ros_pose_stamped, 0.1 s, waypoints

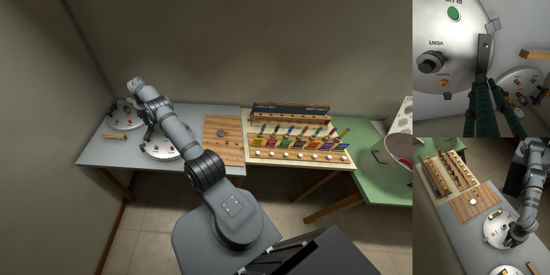R 778 117 110, 17 3 -99, -25 97 -1, 36. Base. Head -28 51. Camera 6 133 835, 55 -29 -78, -47 -88 0
pose: {position: {x: 0.7780, y: 0.1171, z: 0.1105}, orientation: {x: -0.126, y: 0.988, z: 0.005, w: 0.086}}
gripper: {position: 0.0357}
base: {forward: 0.0000, left: 0.0000, turn_left: 0.000}
head: {pan: -0.490, tilt: 0.893}

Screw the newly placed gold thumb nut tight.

pose: {position: {x: 0.7786, y: 0.1176, z: 0.1091}, orientation: {x: -0.364, y: 0.927, z: -0.016, w: 0.086}}
gripper: {position: 0.0361}
head: {pan: -0.484, tilt: 0.891}
